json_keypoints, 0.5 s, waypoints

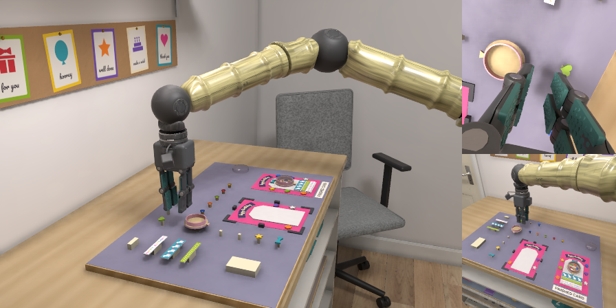R 840 148 74, -1 0 -100, 100 -2 -1, 25. Camera 395 978 498, 33 -89 -31, -94 -35 -1
{"arm": {"points": [841.5, 148.7, 193.5, 817.2, 149.0, 73.8, 862.6, 147.9, 73.2]}}

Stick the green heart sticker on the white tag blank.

{"arm": {"points": [870.2, 157.7, 185.7, 846.9, 157.8, 65.8, 892.4, 157.1, 65.6]}}
